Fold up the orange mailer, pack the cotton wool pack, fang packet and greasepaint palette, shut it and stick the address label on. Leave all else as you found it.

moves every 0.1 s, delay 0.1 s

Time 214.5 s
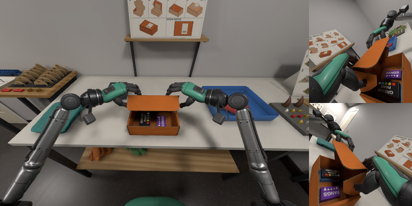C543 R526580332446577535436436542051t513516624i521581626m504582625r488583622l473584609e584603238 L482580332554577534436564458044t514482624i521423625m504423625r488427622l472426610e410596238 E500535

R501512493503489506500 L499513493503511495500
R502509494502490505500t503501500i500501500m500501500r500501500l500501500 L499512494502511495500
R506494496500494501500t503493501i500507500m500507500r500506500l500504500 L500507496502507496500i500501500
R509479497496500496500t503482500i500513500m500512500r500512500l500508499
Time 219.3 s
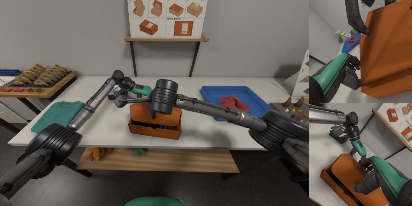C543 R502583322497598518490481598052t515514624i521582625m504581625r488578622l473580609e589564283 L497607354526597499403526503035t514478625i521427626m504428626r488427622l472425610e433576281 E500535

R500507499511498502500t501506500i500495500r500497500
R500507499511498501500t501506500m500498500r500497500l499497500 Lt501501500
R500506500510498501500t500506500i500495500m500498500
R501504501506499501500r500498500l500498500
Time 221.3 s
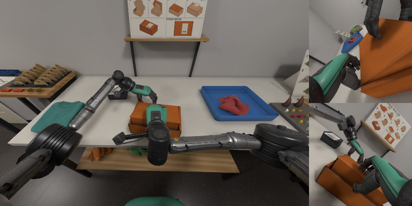C543 R501592319498590543499457590047t515516624i521578625m504579625r487573622l472575609e587572279 L497607354526597499403526503036t515479624i521427626m504428626r488427622l472425610e433575281 E500535

R500504498485500499500t500509499i500497500m500496500r500498499e497498503
R499503498479501500500t500502500i500499500m500497500r500499500l500501500e494498504
R499502498471502500500t500498500i500499500m500498500l500501500
R499501498470502500500t500497500i500501500m500498499r500502501l500502500 L496490502
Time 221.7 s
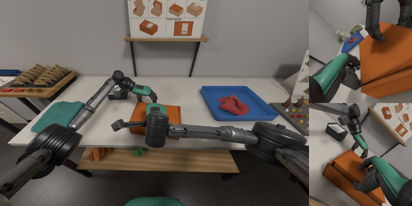C543 R501594317499599514501486599046t515518624i521577625m504580625r487572622l473575609e584572281 L497607354526597499403526503036t515479624i521427626m504428626r488427622l472425610e433576281 E500535

R499501498475501500500t500497500i500502500m500500499r500503500l500502500 L491476505
R499502499481500500500t500497500m500501500 L483463504
R499503499486500500500t500499500i500499500m500500501r500501500 L476458498t499500500
R500504500491500500500t500499500i500499500r500501500l500501500 L468459491500499500500
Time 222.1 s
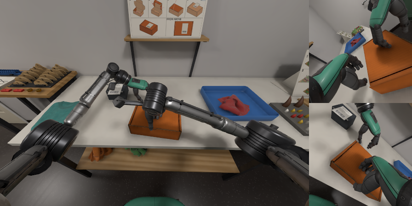C543 R500595315499599484502516599050t515515624i521580625m504580625r487575622l473577609e580572282 L490593355526597500403526503036t516479624i521427626m504428626r488427622l472425610e429571283 E500535

R500504500494500500500t500499500m500499500 L463463486500498501500
R500505499496500500500i500499500 L459471482499494503500
L458481479499488505500
R501499498e504494503 L461489479499487505500
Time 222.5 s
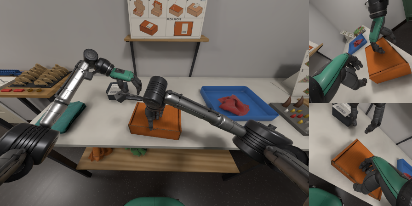C543 R500595316498598479502521598050t515514624i521579625m504579625r487575622l473577609e579572282 L473581348522598502403522493036t515479624i521427626m504428626r488427622l472425610e415571276 E500535

R504488497e507484507 L467493481499488504500e468501476
R514477499501496500500e521473506 L478496487499492503500
R527472501503490502500t500499500m500501500r500505500l500505500e537471498 L491497494
R542476504506483504500i500501500e553480482
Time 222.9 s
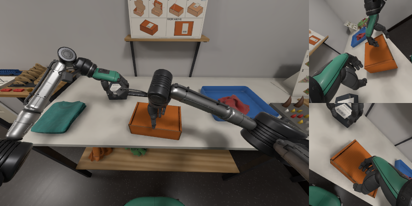C543 R507587315499598480495520598050t515514624i521579625m504579625r487576622l473579609e588563283 L463579342517598504403518481036t515479624i521427626m504428626r488427622l472425610e406572269 E500535

R553482506508476505500
R557486506508474505500e564494452 L501500500
R556488506508474505500e557491446
R550489506508477505500
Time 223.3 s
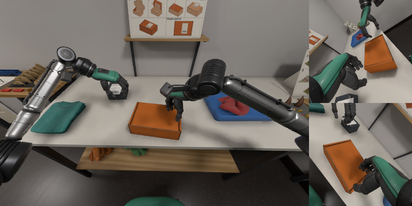C543 R529580318497600492459506591051t515513624i521579625m504580625r487580622l473582609e614559265 L463579342517598504403517481036t515479624i521427626m504428626r488427622l472425610e405571269 E500535

R542491505507480504500
R528494504504487502500
R512497502502495501500
hold
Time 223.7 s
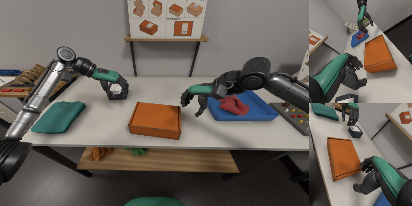C543 R542577320494600498441498581051t515513624i521579625m504580625r487580622l473582609e624553252 L463579342517598504403517481036t515479624i521427626m504428626r488427622l472425610e405571269 E500535

R500500500500500500500
hold
Rt500501500r500499500 Lt500499500i500501500m500501500r500501500l500499500
R502501503501497501500t500506500i500495500m500495500r500495499l500495500 L496502501504492497500r500504500l500504500
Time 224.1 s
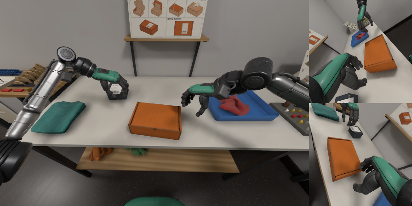C543 R542577320494600498441498581051t515514624i521579625m504580625r487580622l473582609e624553251 L463579342517598504403517481036t515479624i521428626m504428626r488427622l472425610e406571269 E500535

R504503506502493501500 L489506502509480492500t500494499i500504499m500502499
R505504507503490502500t500505500m500495500r500495500 L484509502513472489500t500497500i500503500m500503500l500500499
R505504508504489502500t500504500i500496500m500495500r500495500l500496500 L483509502515470489500t500496499i500503499m500502499l500501499
R506504509504489502500t500504500i500496500m500495500r500495500l500495500 L484509503515470489500t501490498i500506499m500503499l500501500
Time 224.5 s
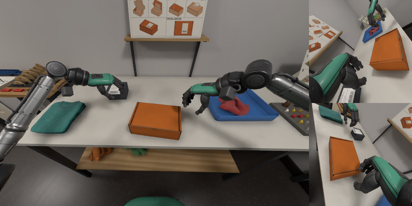C543 R544579323492600502431493572039t515520624i521574625m504574625r487574622l473577609e625553250 L458582344525593528419535453029t515475624i521431625m504431625r488431622l473427609e398579251 E500535

R507504509504490502500t500504500i500496500m500495500r500495500 L486509503515470488500t500498500i500501500m500501500
R507504509504490502500t500504500i500496500m500495500r500495500l500495500 L487510503515470488500t501493499i500503500m500502500e510528453
R507504509503489502500t500504500i500496500m500495500r500495500l500495500 L487510503515471489500t499505502i500497501m500499501e529538458
R506504508503489502500t500505500i500496500m500495500r500495500l500495500 L487510504515470489500e550546463
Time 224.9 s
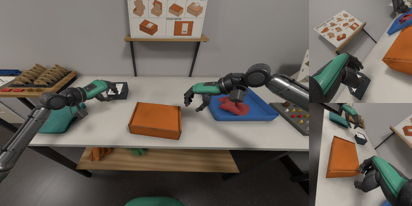C543 R546581327489599505421488559029t515524625i521569625m504567625r487567621l473570609e625555249 L451585347521579557453559435021t516469623i521434625m504433625r488431622l473429609e401591231 E500535

R506504508503491502500t500505500i500496500m500495500r500495500l500495500 L487510504515470488500e571548467
R505503507503492502500t500505500i500496500m500495500r500495500l500495500 L487511504514470488500e589543472
R504502506502493502500t500505500i500496500m500495500r500495500l500495500 L487511505514469489500t500501500e595530478
R503502504502496501500t500505500i500496500m500495500r500495500l500495500 L492508503510477492500e573515487
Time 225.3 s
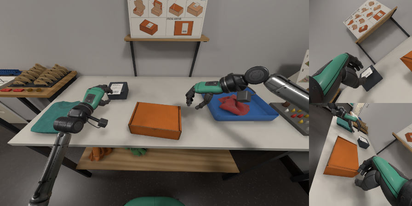C543 R548582330485599508414483548017t515530625i521564625m504561625r487561622l473564609e624556250 L444588349503562578494578438027t515474625i521432625m504431625r488431622l473429609e434608219 E500535

Rt500505500i500496500m500495500r500495500l500495500 L498504501505489497500e537504495
R500500500500500500500t500505500i500496500m500495500r500495500l500495500 Le512501500
Rt500505500i500496500m500495500r500495500l500495500 L500501501
Rt500505500i500496500m500495500r500495500l500495500
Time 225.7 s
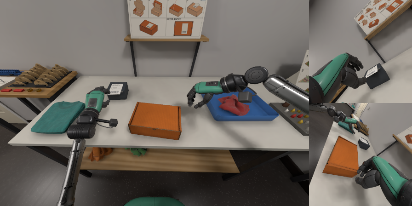C543 R549583331485598508414482547006t516536625i521559625m504555625r487555622l473558609e624556250 L443589349497559581502581441028t515474625i521432625m504431625r488431622l473429609e444609218 E500535

Rt499505500i500496500m500496500r500496500l500495500
Rt499505500i500496500m500497500
Ri500496500 L501501500
Ri500495500
